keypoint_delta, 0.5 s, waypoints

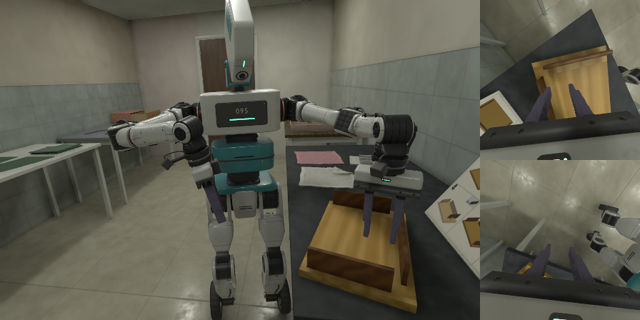R -77 361 644, 24 97 3, -13 0 99, 45. L 320 373 526, 1 100 1, -83 0 56, 45. Base. Camera 1321, -2 30 95, 100 5 0

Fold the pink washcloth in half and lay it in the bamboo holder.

R583510506508494485536493486 L520502505554499531494499483 B500500501
